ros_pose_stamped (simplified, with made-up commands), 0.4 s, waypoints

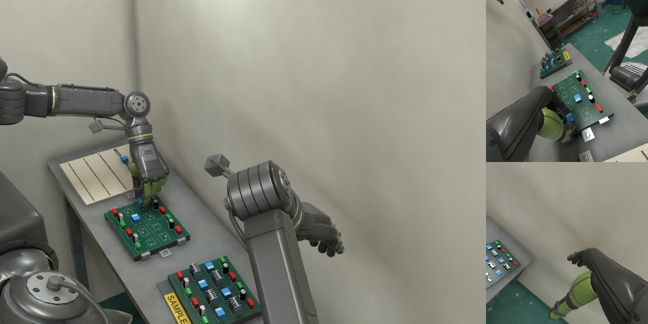R 411 -269 309, 0 0 -100, 100 0 0, 96, tips 15 -12 123, 21 106 124, 4 106 125, -13 107 122, -28 104 102. L 486 261 41, -14 2 -99, 12 99 0, 6, tips 15 -32 124, 16 -60 125, 7 -45 63, -10 -42 56, -22 -41 51. Base. Camera -88 -646 940, 57 57 -59, 73 -68 6
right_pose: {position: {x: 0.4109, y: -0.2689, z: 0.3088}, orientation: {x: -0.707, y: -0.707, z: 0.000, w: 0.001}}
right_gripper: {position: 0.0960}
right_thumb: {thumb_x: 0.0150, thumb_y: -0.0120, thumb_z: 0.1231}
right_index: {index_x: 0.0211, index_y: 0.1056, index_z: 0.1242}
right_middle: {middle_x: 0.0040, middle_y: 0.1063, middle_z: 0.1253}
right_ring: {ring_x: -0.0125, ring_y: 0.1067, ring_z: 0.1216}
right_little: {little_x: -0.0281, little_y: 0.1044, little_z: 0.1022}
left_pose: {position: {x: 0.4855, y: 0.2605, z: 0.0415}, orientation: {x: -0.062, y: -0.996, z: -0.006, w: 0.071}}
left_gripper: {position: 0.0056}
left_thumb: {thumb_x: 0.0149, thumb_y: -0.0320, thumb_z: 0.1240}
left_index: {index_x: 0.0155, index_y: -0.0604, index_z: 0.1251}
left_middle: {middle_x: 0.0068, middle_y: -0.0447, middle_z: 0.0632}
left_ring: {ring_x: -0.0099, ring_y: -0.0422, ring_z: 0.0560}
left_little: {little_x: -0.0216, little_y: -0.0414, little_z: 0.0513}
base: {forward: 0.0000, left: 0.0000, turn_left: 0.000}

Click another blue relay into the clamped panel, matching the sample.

left_pose: {position: {x: 0.4865, y: 0.2604, z: 0.0374}, orientation: {x: -0.061, y: -0.996, z: -0.006, w: 0.071}}
left_gripper: {position: 0.0000}
left_thumb: {thumb_x: 0.0169, thumb_y: -0.0482, thumb_z: 0.1190}
left_index: {index_x: 0.0181, index_y: -0.0445, index_z: 0.1192}
left_middle: {middle_x: 0.0068, middle_y: -0.0448, middle_z: 0.0632}
left_ring: {ring_x: -0.0104, ring_y: -0.0417, ring_z: 0.0566}
left_little: {little_x: -0.0213, little_y: -0.0414, little_z: 0.0513}
